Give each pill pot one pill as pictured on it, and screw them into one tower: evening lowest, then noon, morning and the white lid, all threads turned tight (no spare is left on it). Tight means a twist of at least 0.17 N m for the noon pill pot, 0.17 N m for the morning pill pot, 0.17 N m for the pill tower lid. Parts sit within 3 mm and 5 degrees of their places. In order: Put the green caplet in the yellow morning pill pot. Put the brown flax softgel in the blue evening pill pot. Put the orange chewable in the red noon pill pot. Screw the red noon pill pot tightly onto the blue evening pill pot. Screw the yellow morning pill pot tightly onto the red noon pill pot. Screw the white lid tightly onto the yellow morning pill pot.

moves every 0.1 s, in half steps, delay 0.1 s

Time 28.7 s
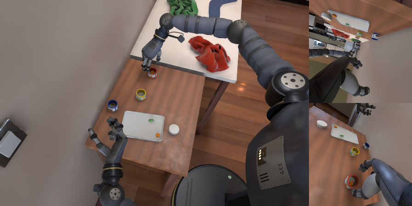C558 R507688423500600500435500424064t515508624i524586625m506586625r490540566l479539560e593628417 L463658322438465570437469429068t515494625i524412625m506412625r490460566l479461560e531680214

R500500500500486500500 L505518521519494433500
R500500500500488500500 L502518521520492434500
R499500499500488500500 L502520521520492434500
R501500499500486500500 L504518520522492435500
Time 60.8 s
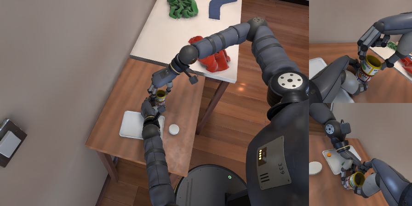C558 R516682375501600500402500482040t515518624i525572626m506572625r490543556l478542551e610626418 L515701375557552564575500433039t515484624i524430625m507429625r490457555l478458551e520663250

R499502501500586500500
R499502501501592499500
R499502501501600499500e420530489 Lt504462489
R499502501503604500500
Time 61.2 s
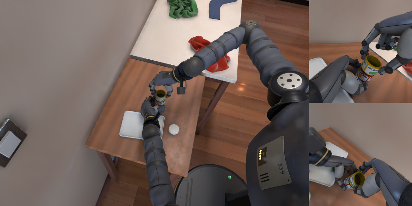C558 R516682375500600499412501547040t515517624i525572626m506572625r490543556l478542551e599630417 L515701375557552564575500433039t515484624i524430625m507429625r490457555l478458551e520663250

R500502500503586500500
R500502500501562499500
R501502501501534499500
hold
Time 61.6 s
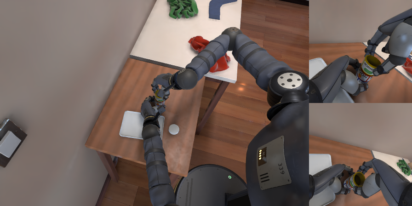C558 R516682375499600500442500582040t515517624i525572626m506572625r490543556l478542551e586636414 L515701375557552564575500433039t516484624i524430625m507429625r490457555l478458551e521663250

hold
R500500500500498497500t501515498i498493499m500493498
R499500499499494499500t500506499i499497499m500497499
R500500500500490500500t500499500i500501500m500501500
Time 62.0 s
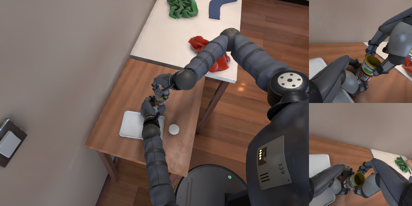C558 R516682375500600500442500581041t515517624i524572626m506573625r490543556l478542551e586636414 L515701375557552564575500433039t516484624i524430625m507429625r490457555l478458551e521663250

R500500500501480501500t500498500i501502500m500502500
R500500500500460500500t500498500i501503500m500503500
R500502500500436500500t500497500i500504500m500504500
R501500501500414500500t500495500i499507500m500507500r500500503l500499501
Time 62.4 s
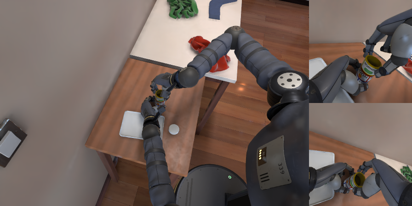C558 R516683375500600500421500561048t515513624i525575626m506576626r490543556l478542551e594633416 L515701375557552564575500433039t516484624i524430625m507430625r490457555l478458551e521663250

R501498499500402500500t500497500r500498506l501498505
R501498499499402501500t500501500r500499504l501498504
R501500499497408500500t500502500r500498505l500500504
R500500500497416500500l500499504
